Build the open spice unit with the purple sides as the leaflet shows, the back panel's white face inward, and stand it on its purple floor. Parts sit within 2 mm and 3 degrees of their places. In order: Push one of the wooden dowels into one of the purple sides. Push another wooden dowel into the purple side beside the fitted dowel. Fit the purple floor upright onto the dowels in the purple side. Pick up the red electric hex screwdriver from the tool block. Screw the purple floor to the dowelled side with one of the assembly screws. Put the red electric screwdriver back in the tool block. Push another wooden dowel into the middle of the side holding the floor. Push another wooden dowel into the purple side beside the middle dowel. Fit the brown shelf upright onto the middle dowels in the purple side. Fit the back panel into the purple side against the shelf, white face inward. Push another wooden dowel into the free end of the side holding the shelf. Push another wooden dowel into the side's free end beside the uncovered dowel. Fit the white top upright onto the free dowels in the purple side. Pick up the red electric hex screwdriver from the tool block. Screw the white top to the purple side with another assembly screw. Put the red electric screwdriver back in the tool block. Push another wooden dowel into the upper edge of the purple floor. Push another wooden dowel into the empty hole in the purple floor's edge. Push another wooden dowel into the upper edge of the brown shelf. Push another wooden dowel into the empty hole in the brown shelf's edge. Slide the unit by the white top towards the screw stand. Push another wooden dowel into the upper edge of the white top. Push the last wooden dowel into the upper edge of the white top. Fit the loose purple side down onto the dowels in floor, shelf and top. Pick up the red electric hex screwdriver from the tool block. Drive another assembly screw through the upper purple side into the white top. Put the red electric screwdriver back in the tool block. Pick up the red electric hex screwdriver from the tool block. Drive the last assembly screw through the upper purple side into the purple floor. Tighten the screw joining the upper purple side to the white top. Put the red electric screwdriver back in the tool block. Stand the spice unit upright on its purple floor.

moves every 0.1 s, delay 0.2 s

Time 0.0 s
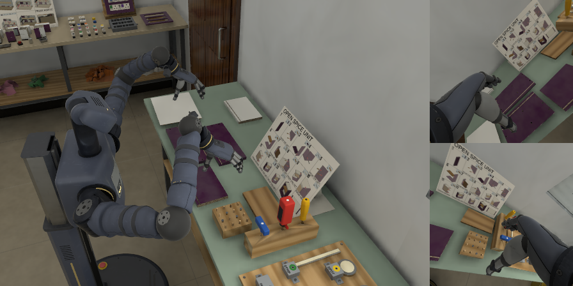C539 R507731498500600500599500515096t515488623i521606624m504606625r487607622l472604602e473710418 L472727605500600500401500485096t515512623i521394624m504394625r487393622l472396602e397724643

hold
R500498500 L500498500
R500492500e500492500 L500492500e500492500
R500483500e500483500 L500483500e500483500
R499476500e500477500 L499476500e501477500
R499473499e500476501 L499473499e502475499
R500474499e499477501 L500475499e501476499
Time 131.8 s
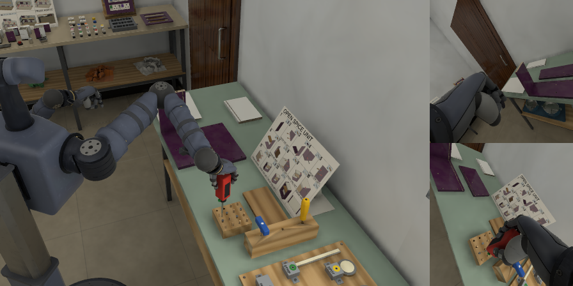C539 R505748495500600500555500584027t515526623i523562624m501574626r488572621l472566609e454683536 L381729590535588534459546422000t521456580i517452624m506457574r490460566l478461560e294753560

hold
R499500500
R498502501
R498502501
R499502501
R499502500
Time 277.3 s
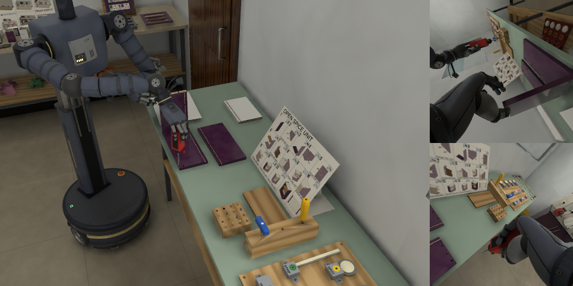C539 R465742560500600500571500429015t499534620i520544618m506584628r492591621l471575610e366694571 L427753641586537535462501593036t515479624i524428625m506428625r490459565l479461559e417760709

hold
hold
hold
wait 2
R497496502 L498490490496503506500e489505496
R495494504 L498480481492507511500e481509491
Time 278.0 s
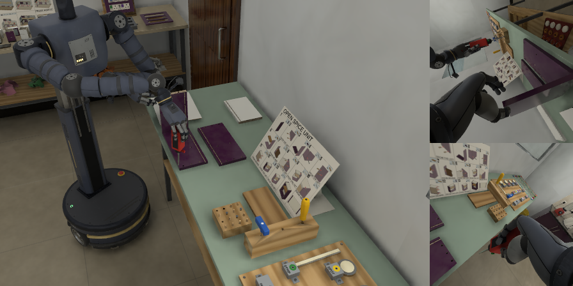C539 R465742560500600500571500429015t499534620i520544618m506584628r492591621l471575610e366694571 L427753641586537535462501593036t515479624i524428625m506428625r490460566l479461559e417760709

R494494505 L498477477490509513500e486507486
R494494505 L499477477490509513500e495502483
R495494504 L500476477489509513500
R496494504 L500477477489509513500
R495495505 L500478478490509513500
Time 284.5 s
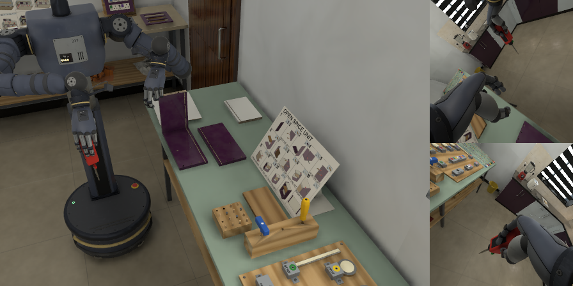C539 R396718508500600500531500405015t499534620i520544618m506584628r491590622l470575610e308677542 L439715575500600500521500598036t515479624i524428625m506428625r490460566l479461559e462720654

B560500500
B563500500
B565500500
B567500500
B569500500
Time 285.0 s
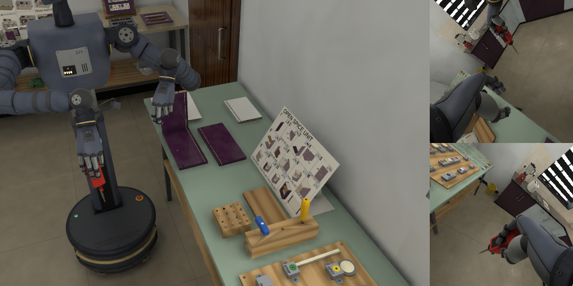C539 R408718480500600500531500405015t499534620i520544618m506584628r491590622l470575610e320677514 L451715546500600500520500598036t515479624i524428625m506428625r490460566l479461559e474720625

B570500500
B571500500
B571500500
B570500500
B568500500
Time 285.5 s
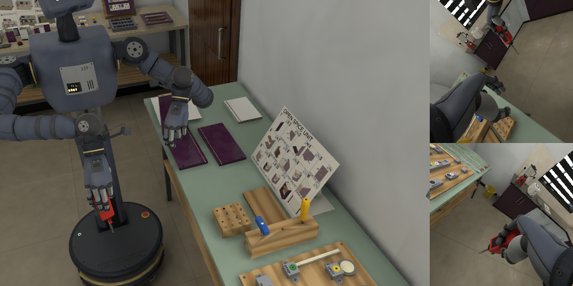C539 R423718445500600500531500405015t499534620i520544618m506584628r491590622l470575610e335677480 L466715512500600500521500598036t515479624i524428625m506428625r490460566l479461559e489720591

B566500500
B564500500
B561500500
B557500500
B553500500
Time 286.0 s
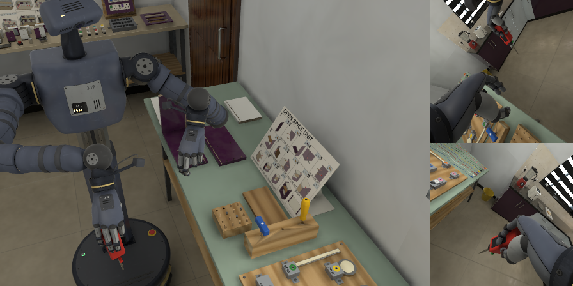C539 R437718412500600500531500405015t499534620i520544618m506584628r491590622l470575610e349677446 L480715478500600500521500598036t515479624i524428625m506428625r490460566l479461559e503720557

B549500500
R499497502 B544500500
B539500500
B533500500
B527500500
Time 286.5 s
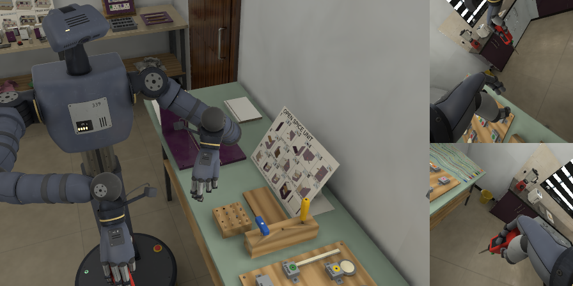C539 R448718386499600500531501405015t499534620i520544618m506584628r491590622l470575610e360677420 L491716452500600500521500598036t515479624i524428625m506428625r490460566l479461559e514720532

B522500500
B516500500
B509500500
B503500501
B500500505
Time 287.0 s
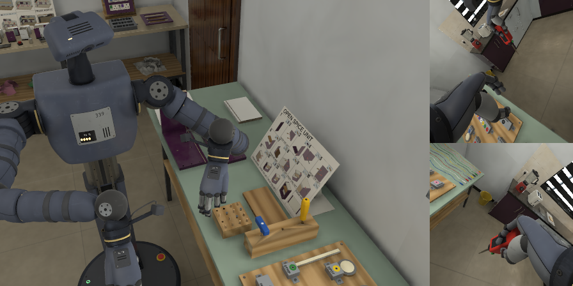C539 R454718373500600500531501405015t499534620i520544618m506584628r491590622l470575610e366677407 L497716439500600500521500598036t515479624i524428625m506428625r490460566l479461559e520720519

B499500512
B500500521
R502499501 L501500501 B500500529
B500500537
L502500501 B500500544
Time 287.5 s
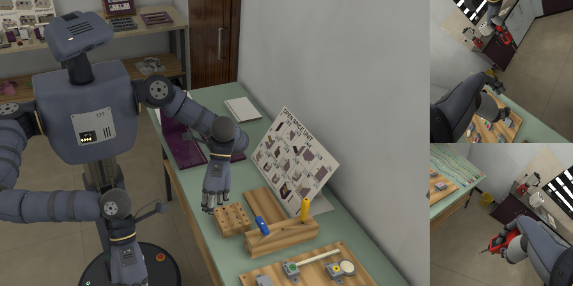C539 R458718375500600500534500406015t499534620i520544618m506584628r491590622l470575610e370677406 L499715443500600500517500598036t515479624i524428625m506428625r490460566l479461559e520720522

B500500550
B500500556
R500498502 L499500502 B500500561
B500500567
B500500571
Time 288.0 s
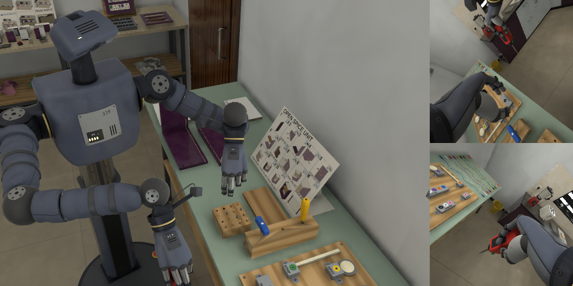C539 R484718388500600500549500413015t499534620i520544618m506584628r491590622l470575610e391677404 L512715462500600500500500600036t515479624i524428625m506428625r490460566l479461559e519720544

B500500575
R500498502 L500499502 B500500578
B500500582
B500500583
B500500584
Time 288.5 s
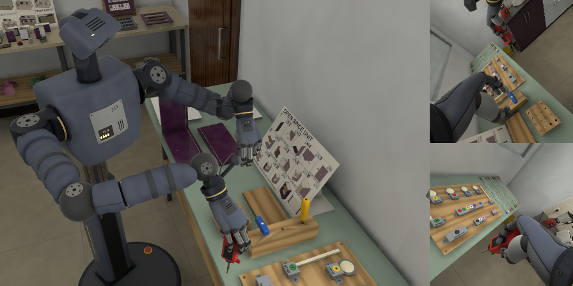C539 R517718418499600500571501429015t499534620i520544618m506584628r491590622l470575610e423677408 L525715497500600500474500596036t515479624i524428625m506428625r490460566l479461559e509720578

B500500584
B500500584
B500500583
B500500581
B500500578
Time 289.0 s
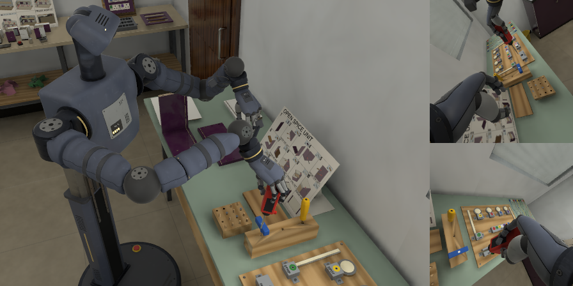C539 R545718462499600500589500455015t499534620i520544618m506584628r491590622l470575610e458677424 L527715539500600500445500584036t515479624i524428625m506428625r490460566l479461559e487720611

B500500574
B500500569
B500500564
B500500559
R499498498 B500500554
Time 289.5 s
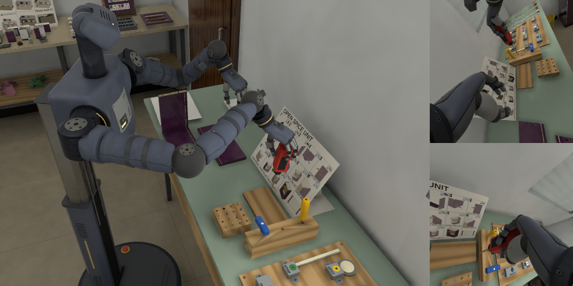C539 R556718508500600500598500482015t499534620i520544618m506584628r491590622l470575610e484677447 L517715577500600500424500564036t515479624i524428625m506428625r490460566l479461559e459720635

B500500548
B500500540
L500500498 B500500533
R500499498 B500500525
L500499498 B500500518
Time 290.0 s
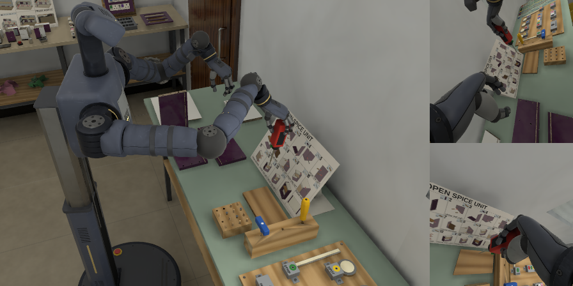C539 R557718538500600500600500500015t499534620i520544618m506584628r491590622l470575610e498677466 L506715599500600500413500550036t515479624i524428625m506428625r490460566l479461559e436720645

R500499497 L500499498 B500500509
hold
hold
hold
hold
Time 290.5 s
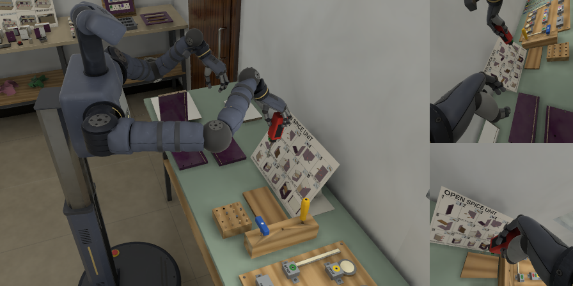C539 R555718549500600499600500507015t499534620i520544618m506584628r491590622l470575610e501677471 L501715606500600500410500543036t515479624i524428625m506428625r490460566l479461559e430720648

hold
R490491486499508499500
R480484472499515499500
R476480466499518499500
R475481465498519500500
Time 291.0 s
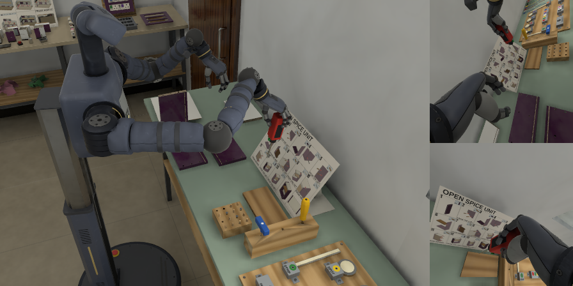C539 R554717547500600499600500503015t499534620i520544618m506584628r491590622l470575610e501676470 L501716606500600500410500543036t515479624i524428625m506428625r490460566l479461559e430720648

R476481466498519500500
R476481467498519500500e496480484
R477481468498519499500e494470484
R478483467497519499500e492466485
R482487467498519500500e491469486
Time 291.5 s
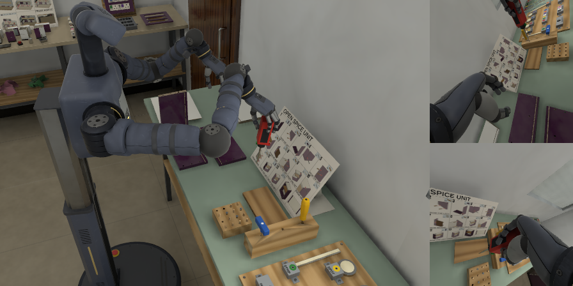C539 R542708528501600497595499469015t499534620i520544618m506584628r491590622l470575610e499670459 L501715606500600500410500544036t515479624i524428625m506428625r490460566l479461559e430720647

R488492467498519500500e490471487
R498501469498519500500e492478492
R508510472498519500500e494483496
R519521474498518500500e496485503
R527528475498518500500e499488510
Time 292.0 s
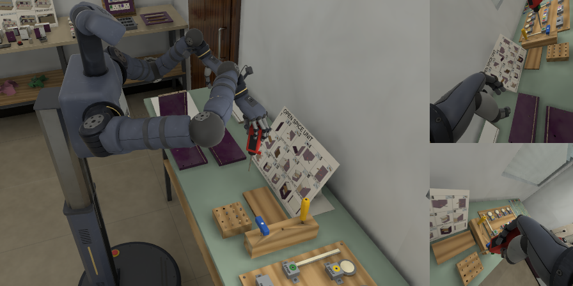C539 R535703511501600494579496438015t499534620i520544618m506584628r491590622l470575610e495655451 L501715606500600500410500543036t515479624i524428625m506428625r490460566l479461559e430720648

R531531476498518500500e503498514
R532531476498518499500e507511514
R532533476498518499500e510522515
R533534476498518499500
R533534476498518499500
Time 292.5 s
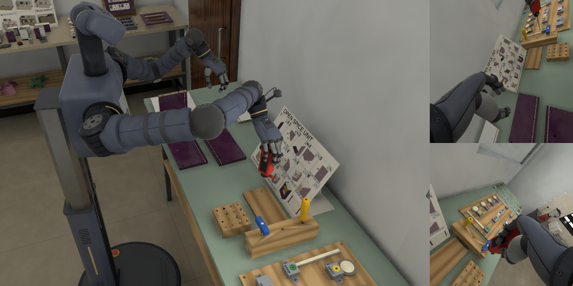C539 R549718497498600492553494416015t499534620i520544618m506584628r491590622l470575610e495653456 L501715606500600500410500543036t515479624i524428625m506428625r490460566l479461559e430720648

R531533477498517499500
R526532481498514499500
R519530487499511499500
R510527493499506499500
R503522498
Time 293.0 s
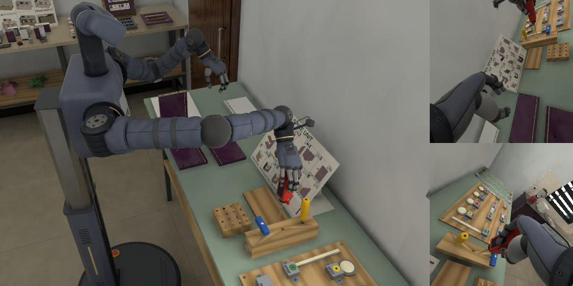C539 R565735486496599490526491404015t499534620i520544618m506584628r491590622l470575610e500669467 L501715606500600500410500543036t515479624i524428625m506428625r490460566l479461559e430720648

R499512500
hold
hold
hold
hold
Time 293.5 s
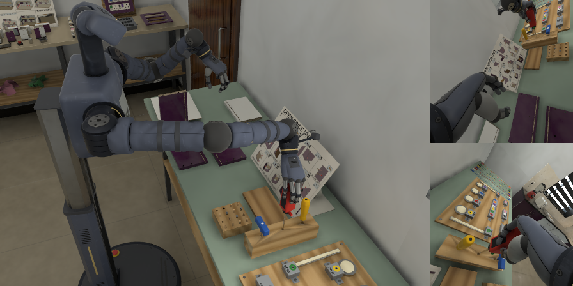C539 R569747483497599489519490402015t499534620i520544618m506584628r491590622l470575610e501677471 L501715606500600500410500543036t515479624i524428625m506428625r490460566l479461559e430720648

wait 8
R498499500
R496500500
R497500499
R499500499
R499501500
R499501501
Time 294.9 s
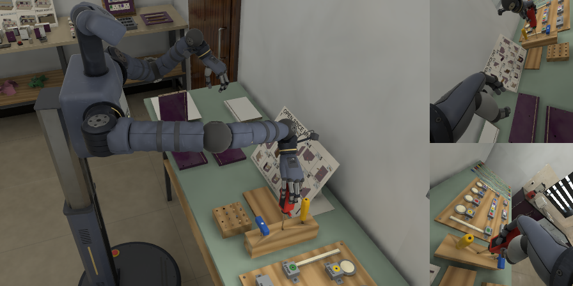C539 R568747483497599489519490402015t499534620i520544618m506584628r491590622l470575610e501676470 L501715606500600500410500543036t515479624i524428625m506428625r490460566l479461559e430720648

R499501500t505524491r500497500l503501500
R499501500
R499502500
R500503500
R500503500
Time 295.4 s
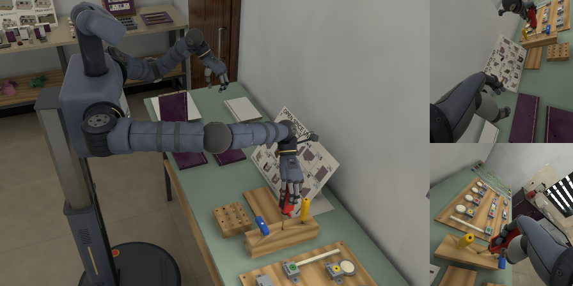C539 R568748483497599489519490402015t499534620i520544618m506584628r491590622l470575610e501677470 L501715606500600500410500543036t515479624i524428625m506428625r490460566l479461559e430720648

R500503500
R499502500
R499502500
hold
hold
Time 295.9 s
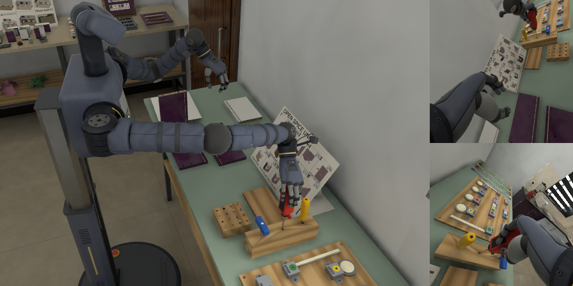C539 R568750483497599489519490402015t499534620i520544618m506584628r491590622l470575610e501678471 L501715606500600500410500543036t515479624i524428625m506428625r490460566l479461559e430720648

hold
R500504501
R500509502500500501500
R500512502499500501500
R501510501
R500506501
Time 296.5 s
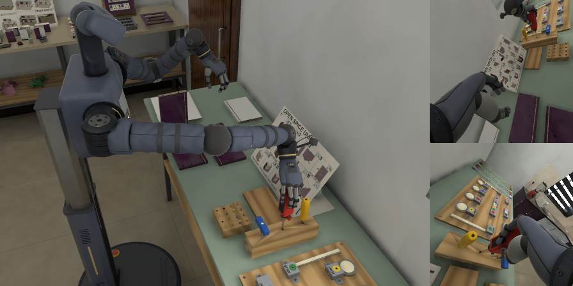C539 R568753483496599489519490402015t499534620i520544618m506584628r491590622l470575610e501681472 L501715606500600500410500543036t515479624i524428625m506428625r490460566l479461559e430720648

hold
hold
hold
R500507500
R500516500500500501500
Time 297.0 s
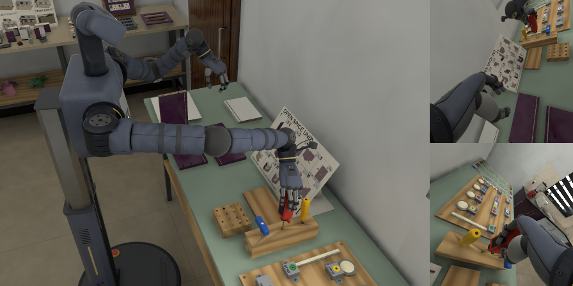C539 R568757484496599488519489402015t499534620i520544618m506584628r491590622l470575610e501683474 L501715606500600500410500543036t515479624i524428625m506428625r490460566l479461559e430720648

R499521500
R499518500
R499511500
hold
hold
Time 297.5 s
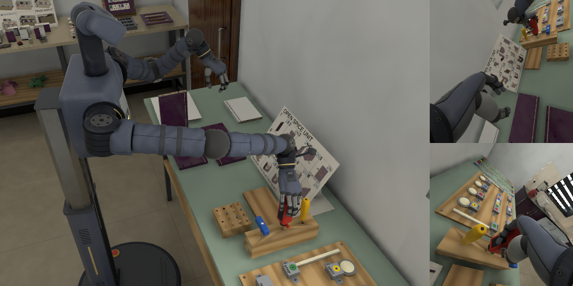C539 R568765484495599488519489402015t499534620i520544618m506584628r491590622l470575610e500689477 L501715606500600500410500543036t515479624i524428625m506428625r490460566l479461559e430720648

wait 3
R499501500t502512497i500501501m499484497r500498500l502500500
Rt501500500i500501500m500499500r500499500l500499500
Rt500499500i500502500m500501500r500502500l500502500
Rt500498500i500503501m500503500r500503500l500503500
Rt499497500i500505501m500503500r500504500l501505500
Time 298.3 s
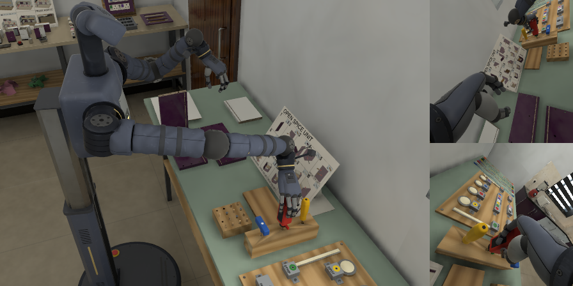C539 R568765484495599488519489402016t499533621i520544618m506584629r491591622l469575610e500690478 L501715606500600500410500543036t515479624i524428625m506428625r490460566l479461559e430720648

Rt504488501i500518504m500505498r499508500l501509500
R500500500t509479503i501535506m499512497r498511500l502514498
Rt512478503i501547505m498512497r497511499l503518495
Rt510485502i501548501m498509498r496510499l505518493
Rt507492501i500540496m498504498r497506499l504514493
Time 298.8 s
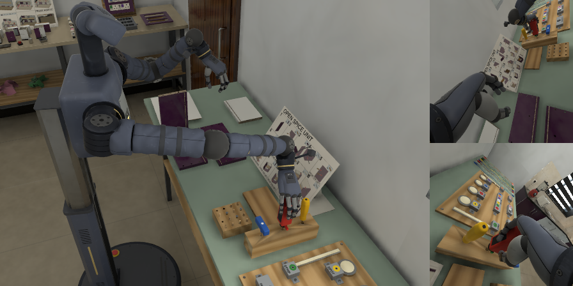C539 R568765484495599488519489402039t502521622i520558621m506593627r490601622l468585610e500690478 L501715606500600500410500543036t515479624i524428625m506428625r490460566l479461559e430720648

Rt504497500i498524494m499501499r497503500l506509495
Rt503499500i499497501m500495500r499500501l504503498
Ri500482504m500492501r501496501l500496503
Ri500480505m500491501l499494504
Ri500487502m500492500r501496501l498492505
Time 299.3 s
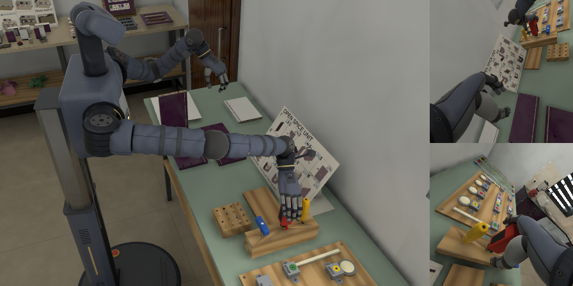C539 R568765484495599488519489402084t514506624i521609621m504601624r486612620l474603602e500690478 L501715606500600500410500544036t515479624i524428625m506428625r490460566l479461559e430720648

Ri500493501m500494500r501497500l499492504
R500494499i500496500r500495500l500493503
R500482499i500499500r500494500
R500473500i500501500r500494500
R500470500r500494500
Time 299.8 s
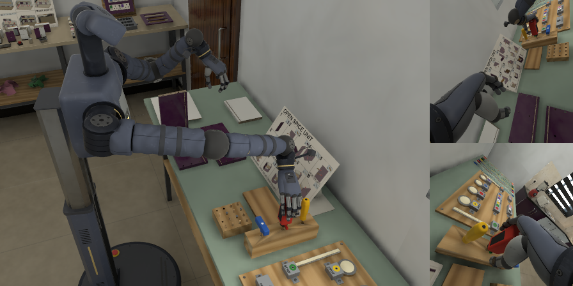C539 R568765484495599488519489402068t515506624i521588625m504590625r487606622l472594608e500689478 L501715606500600500410500544036t515479624i524428625m506428625r490460566l479461559e430720648

R499471500r500494500
R499471500r500494500
R500478500r500493500
R500489500r500493500
R500498500
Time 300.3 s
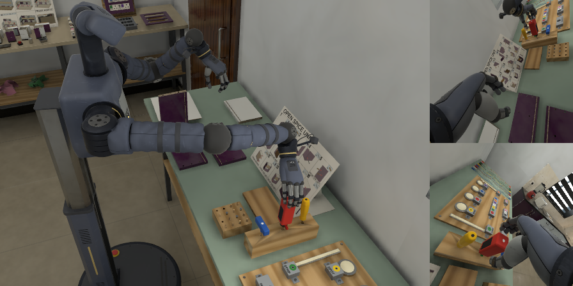C539 R568750484495599488519489402068t515506624i521588625m504589625r487596622l473591609e501679473 L501715606500600500410500543036t515479624i524428625m506428625r490460566l479461559e430720648

Rr500498500
hold
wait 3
Lt500501500i499498501m500501500
Lt500508501i498490502m499508496
Lt500519502i495478502m499521480
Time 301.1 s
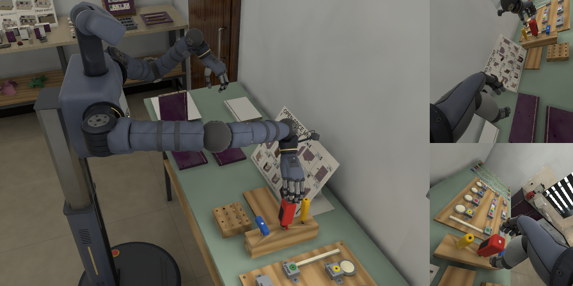C539 R568747484495599488519489402067t515506624i521588625m504589625r487589622l473591609e501677472 L501715606500600500410500543036t515479624i524428625m506428625r490460566l479461559e430720648

Lt500528500i495472499m499527461
Lt501525497i494477496m500519456
Li498488497m500506473
Li497495498m501500488
Lm501500496
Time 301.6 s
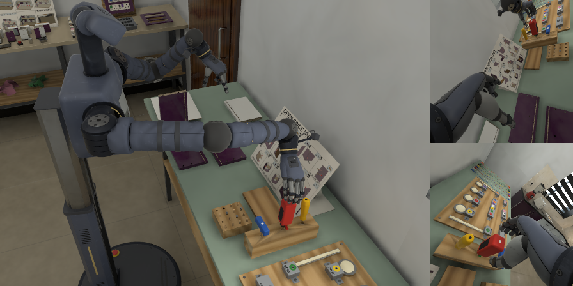C539 R568747484495599488519489402067t515506624i521588625m504589625r487589622l473591609e501677472 L501715606500600500410500543067t515508624i517397625m505456581r490460566l479461559e430720648

hold
hold
hold
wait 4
L503509482t500488502i500513502
L506519464t500483502i500518502
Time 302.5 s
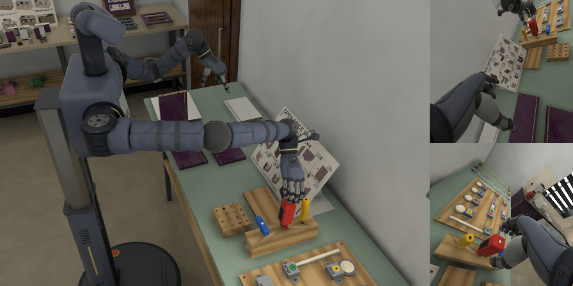C539 R568747484495599488519489402067t515506624i521588625m504589625r487589622l473591609e501677472 L501715606500600500410500543072t516512623i515394623m506456574r490460566l479461559e430720648

L507523456500501500500t500484501i500516501
L507523456t500489500i500512500
L507523456500501500500t499489500i500512500
L507523457t499486500i500512500
L507522458500501499500t500488500i500512500
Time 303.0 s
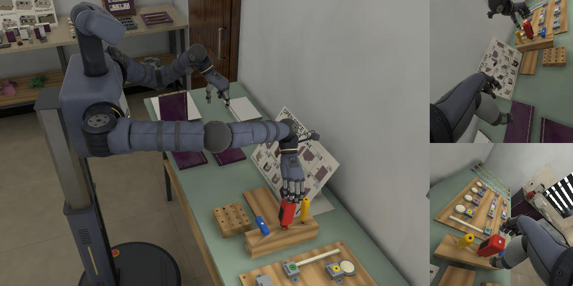C539 R568747483495599488519489402067t515506624i521588625m504589625r487589622l473591609e501677472 L504726587499600500410499544043t516493625i515415625m506456574r490460566l479461559e435726640

L507523458t500490500i500512500
L506523457t500491500i500512500
L506523457500501500500t500491500i500506500
L507523457t500497500
L507523458t501491497i501511497m500500499r500500499l500499499
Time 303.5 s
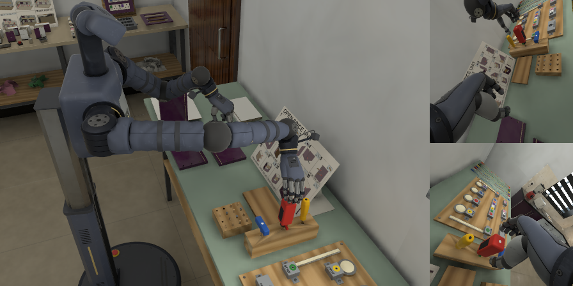C539 R568747484495599488519489402067t515506624i521588625m504589625r487589622l473591609e501677472 L508737566500600500411500545019t515478625i515432626m506456574r490460566l479461559e443734627

L506525459499501499500t500497500i500502500m499500500r499500500l500499500
L506527460t501490498i501509498m500500499
L506529462t502481494i503517493m500500497r500499498l500500498
L506531464500501500500t499501501i499497501m500500501r500500501l500500501
L505534465t499507502l500500501
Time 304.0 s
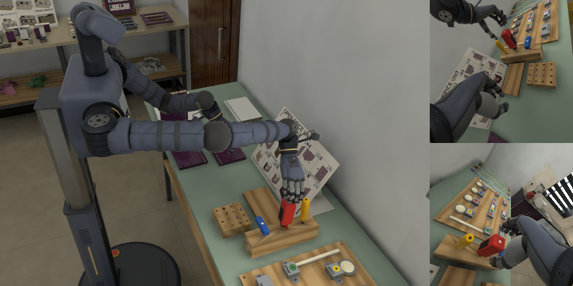C539 R568747484495599488519489402067t515506624i521588625m504589625r487589622l473591609e501677472 L512752542500600500412500547002t516466623i516442624m506456574r490460566l479461559e447740611

L505535467m500500502
L505536468
L505536469
L505536469500501499500
L504536471
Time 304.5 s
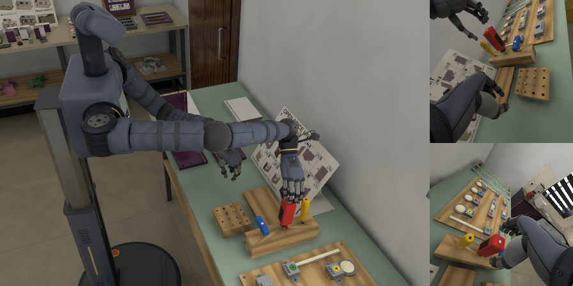C539 R568747484495599488519489402067t515506624i521588625m504589625r487589622l473591609e501677472 L515771523499600500412499548007t515469624i515438626m506456575r490460566l478461560e447744597

L503533480
L502528489
L501517496
hold
hold
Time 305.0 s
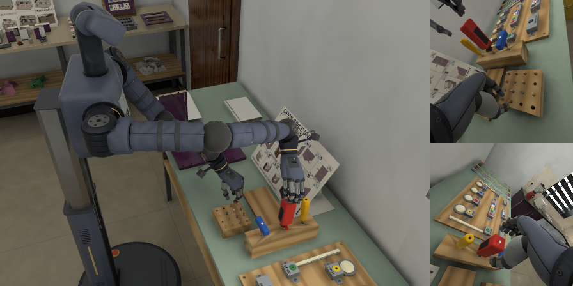C539 R568747483495599488519489402067t515506624i521588625m504589625r487589622l473591609e501677472 L517788512500600501413499549008t515469624i515438626m506456575r490460566l478461560e446746586

hold
hold
hold
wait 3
L501506500
L501512500
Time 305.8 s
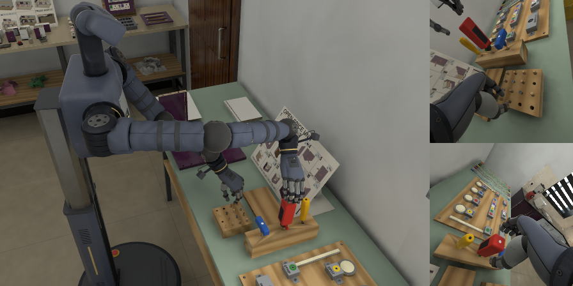C539 R568747484495599488519489402067t515506624i521588625m504589625r487589622l473591609e501677472 L517788512500600500413500549008t515469624i515438626m506456575r490460566l478461560e445747586

L501514500499500500500
L500512500
L500507500
hold
Li500499500
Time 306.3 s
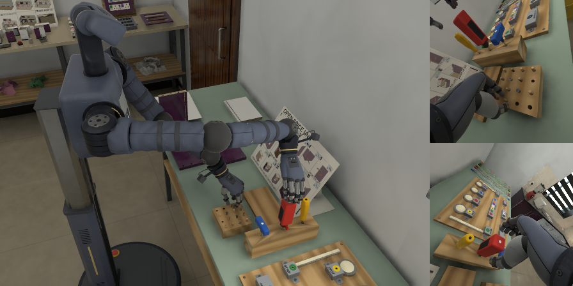C539 R568747484495599488519489402067t515506624i521588625m504589625r487589622l473591609e501677472 L518794512500600500413500549008t515469624i515438626m506456575r490460566l478461560e444747585

Lt500496500i501505500
Lt500495500
Li501506500
Lt500496500i501506500
Lt500496500i501506500
Lt500498500i501507499
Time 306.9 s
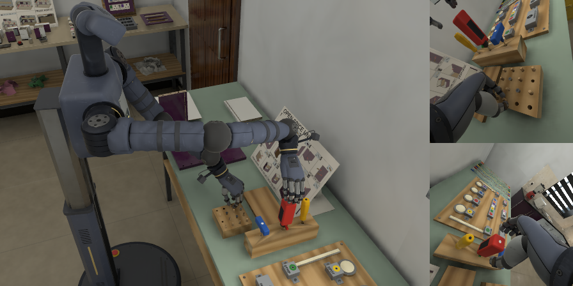C539 R568747484495599488519489402067t515506624i521588625m504589625r487589622l473591609e501677472 L518794512500600499413501549001t515465624i516442626m506456574r490460566l478461560e444747585

L500500500t500499499i500503498m500500499r500500499l501500499
L500494500
L500486500i500501499r500500498
L499475501m500500499l500500499
L495470503
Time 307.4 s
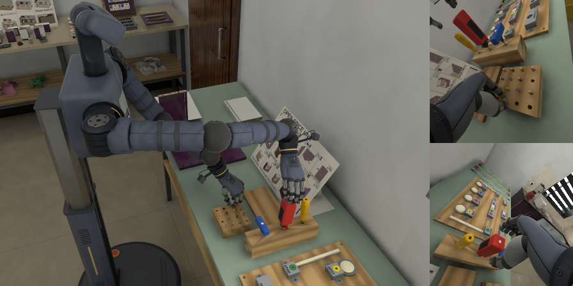C539 R568747484495599488519489402067t515506624i521588625m504589625r487589622l473591609e501677472 L518794512500600500413500549000t515465625i516445626m506456574r490460566l479461559e444747585

L479478511
L462490519
L452499524
L450502525
L451503525e466507532
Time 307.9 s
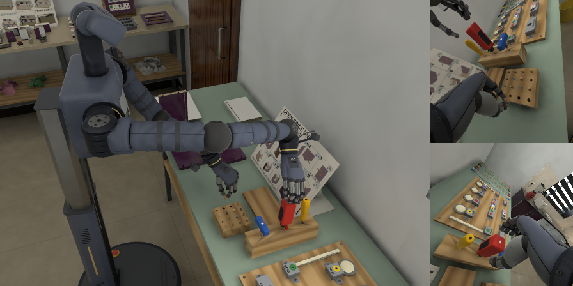C539 R568747483495599488519489402067t515506624i521588625m504589625r487589622l473591609e501677472 L512783515500600499413501548000t515465624i516445626m506456573r490460565l479461558e440749592

L451503524e466504532
L452504525
L453504527
L459504533
L467504540
